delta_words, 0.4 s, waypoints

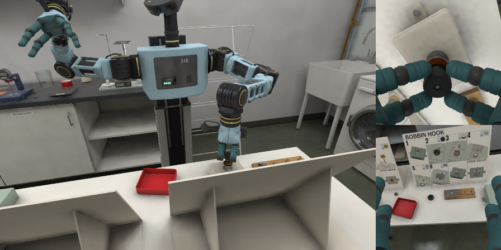R -399 41 626, 23 51 -83, -97 14 -18, 112, tips 19 -66 131, 19 66 131, -19 66 131, -19 -66 131. L 117 408 535, 0 100 0, 28 0 96, 12, tips 19 14 109, 19 -14 108, -19 -14 108, -19 14 108. Base. Camera 485, -2 46 89, 100 4 0

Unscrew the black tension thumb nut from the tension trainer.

L down 3 cw 1 close 9t500495500i500504500m500504500r500496500 B500500500
